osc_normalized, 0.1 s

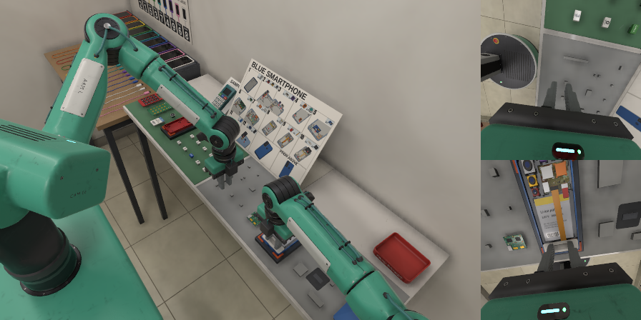R 503 -14 37, -1 0 -100, 1 -100 0, 27. L 503 220 65, -1 0 -100, 100 2 -1, 17. Base. Camera 138 -329 839, 43 55 -71, 80 -61 1

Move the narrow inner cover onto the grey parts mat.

[0.000, 0.000, 0.000, 0.000, 0.000, 0.042, 0.58, 0.000, 0.000, 0.000, 0.000, 0.000, 0.000, 0.68, 0.000, 0.000, 0.000]
